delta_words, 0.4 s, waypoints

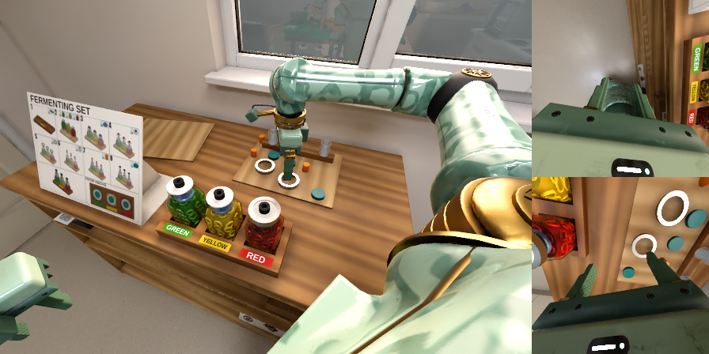R 52 370 420, 0 100 -1, -4 1 100, 88. L -321 351 70, -12 98 12, 71 0 71, 40. Base. Head -40 45. Camera 520, 0 71 71, 100 0 0

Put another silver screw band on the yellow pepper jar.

R right 18 down 48 away 52 ccw 30 L right 0 B500500500
